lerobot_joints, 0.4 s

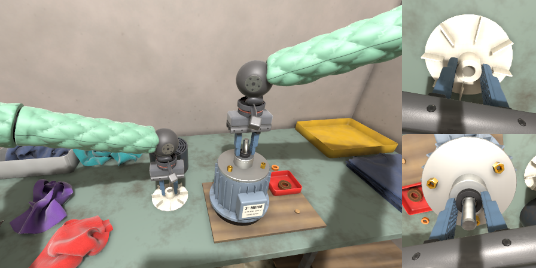R joints -21 126 25 133 115 -67 66, 544 -325 236, 0 0 -100, 23 97 0, 35. L joints 102 15 -113 105 96 -68 74, 666 -111 31, 0 1 -100, 22 98 0, 33. Torso joints 624. Camera 147 -36 567, 81 -31 -50, -36 -93 0
{"right_j1.pos": -21.4, "right_j2.pos": 126.1, "right_j3.pos": 24.6, "right_j4.pos": 133.0, "right_j5.pos": 114.5, "right_j6.pos": -67.0, "right_j7.pos": 65.6, "right_grip.pos": 31, "left_j1.pos": 101.6, "left_j2.pos": 15.4, "left_j3.pos": -112.7, "left_j4.pos": 105.4, "left_j5.pos": 95.7, "left_j6.pos": -68.5, "left_j7.pos": 74.3, "left_grip.pos": 30, "t1.pos": 623.5}

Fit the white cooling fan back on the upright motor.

{"right_j1.pos": -21.5, "right_j2.pos": 126.2, "right_j3.pos": 24.5, "right_j4.pos": 133.2, "right_j5.pos": 114.0, "right_j6.pos": -66.6, "right_j7.pos": 65.9, "right_grip.pos": 47, "left_j1.pos": 101.6, "left_j2.pos": 15.3, "left_j3.pos": -112.6, "left_j4.pos": 105.4, "left_j5.pos": 95.8, "left_j6.pos": -68.6, "left_j7.pos": 74.1, "left_grip.pos": 0, "t1.pos": 623.4}
